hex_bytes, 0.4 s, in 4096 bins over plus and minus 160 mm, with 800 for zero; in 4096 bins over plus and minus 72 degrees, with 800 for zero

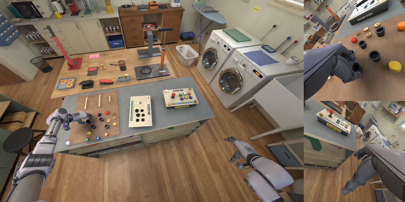R 459 661 81, 0 100 0, 20 0 98, 96, tips 15 -12 123, 26 105 124, 5 106 125, -16 106 122, -40 102 103. L -541 811 320, 0 100 0, -69 0 -73, 26, tips 15 -26 124, 22 -67 125, 5 -67 125, -11 -40 61, -27 -38 56. Base. Head 11 57. Camera 855, 0 84 54, 100 0 0

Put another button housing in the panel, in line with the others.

8008008008008008000008008008008008008008008008008008008008008008009E662D6577FB7FB84FE1A8008008008008008008008008007FF7F97DD7FF7F27E6800800800800800
